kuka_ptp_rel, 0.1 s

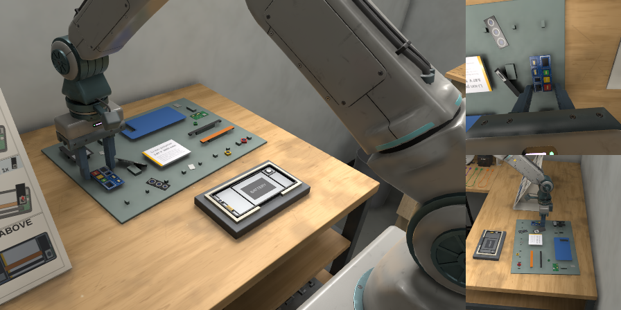R joints -14 48 0 84 0 48 10, 634 145 24, 0 0 -100, -8 100 0, 43. Torso joints 528. Camera 33 378 479, 59 -58 -56, -67 -74 7

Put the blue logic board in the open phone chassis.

PTP_REL {A1 -0.12, A2 -0.10, A3 -0.09, A4 0.20, A5 -0.07, A6 -0.31, A7 0.10}
